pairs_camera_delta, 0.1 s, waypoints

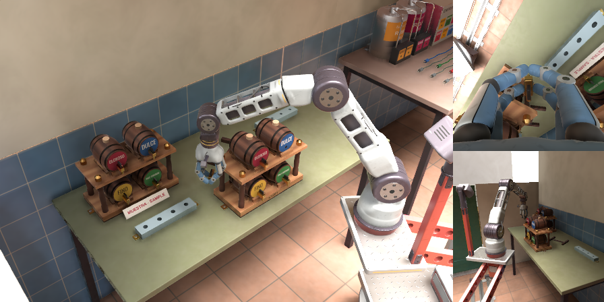R -57 91 1625, -1 78 63, -98 -13 14, 0, tips 19 -6 146, 18 7 146, -18 14 146, -18 -14 146. Base. Camera 1329, 0 -78 -63

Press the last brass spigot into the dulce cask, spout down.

position x=+96 y=-38 z=-35 rotation rx=+0.0 ry=-11.1 rz=-9.9 thumb thumb_x=+0 thumb_y=+3 thumb_z=-1 index index_x=+0 index_y=-3 index_z=-1 middle middle_x=+0 middle_y=-4 middle_z=-1 ring ring_x=+0 ring_y=+4 ring_z=-1 | base forward=+0 left=+0 turn_left=+0.0
